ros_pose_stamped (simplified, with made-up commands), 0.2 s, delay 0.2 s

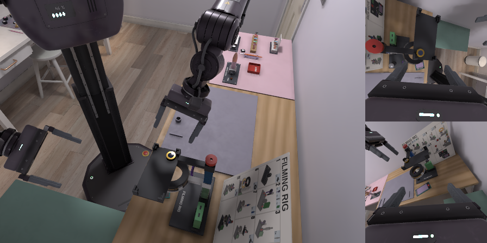R 381 -164 292, 50 71 -50, 60 -70 -39, 110. L 451 121 326, 2 -43 -90, -69 -66 30, 95. Base. Camera 807 -78 833, -56 35 -75, 50 86 3
right_pose: {position: {x: 0.3815, y: -0.1642, z: 0.2915}, orientation: {x: -0.839, y: -0.210, z: -0.380, w: 0.328}}
right_gripper: {position: 0.1100}
left_pose: {position: {x: 0.4506, y: 0.1208, z: 0.3259}, orientation: {x: 0.907, y: -0.360, z: 0.089, w: 0.200}}
left_gripper: {position: 0.0953}
base: {forward: 0.0000, left: 0.0000, turn_left: 0.000}

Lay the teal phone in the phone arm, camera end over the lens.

right_pose: {position: {x: 0.3811, y: -0.1643, z: 0.2911}, orientation: {x: -0.840, y: -0.210, z: -0.379, w: 0.328}}
left_pose: {position: {x: 0.4277, y: 0.1210, z: 0.3158}, orientation: {x: 0.976, y: -0.040, z: 0.059, w: 0.205}}
base: {forward: -0.0002, left: 0.0001, turn_left: 0.000}
